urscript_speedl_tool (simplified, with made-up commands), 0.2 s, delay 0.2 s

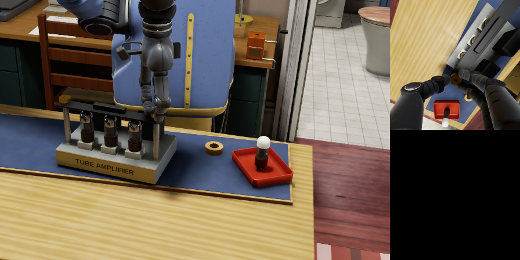R -59 535 1040, 1 100 0, -28 0 96, 15, tips 0 -21 175, 15 17 177, -15 17 177. Camera 725, 2 49 87, 100 -5 0

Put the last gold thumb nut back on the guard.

speedl(in_tool([0.007, 0.003, -0.005, -0.03, 0.01, 1.80]), a=5)
rq_move(255)
set_thumb([0.000, 0.000, 0.000])
set_index([0.000, 0.000, 0.000])
set_middle([0.000, 0.000, 0.000])
